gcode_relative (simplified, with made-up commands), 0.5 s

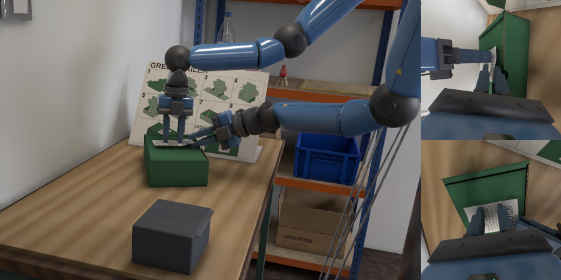R 625 -48 97, 2 0 -100, -95 -32 -2, 30. L 559 -32 104, 90 -11 -42, -42 5 -91, 13. Base. Camera 418 1073 437, 8 -95 -28, -99 -11 7

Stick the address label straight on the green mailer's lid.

T1 G91 G1 X-0.1 Y-0.2 Z-0.8 A0.0 B0.0 C0.0 S30.0
T2 G91 G1 X-18.9 Y2.5 Z3.6 A0.0 B0.0 C0.0 S16.7
